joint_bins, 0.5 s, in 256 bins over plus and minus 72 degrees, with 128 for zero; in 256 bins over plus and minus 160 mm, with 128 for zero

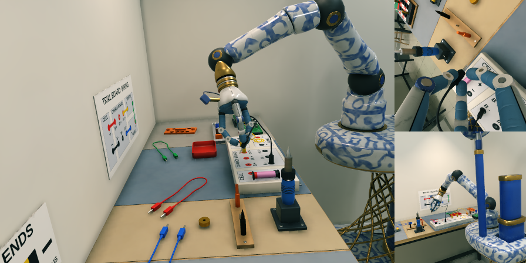R joints -41 43 -39 82 65 80 70, 533 299 951, -15 60 -78, 4 -79 -62, 14, tips 0 -13 149, 17 10 147, -10 8 149. Torso joints 469. Base. Camera 617 1077 1234, 4 -95 -31, -100 -2 -8

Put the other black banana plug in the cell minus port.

128 133 126 139 124 150 170 0 128 128 128 128 128 128 128 128 128 128 128 128 128
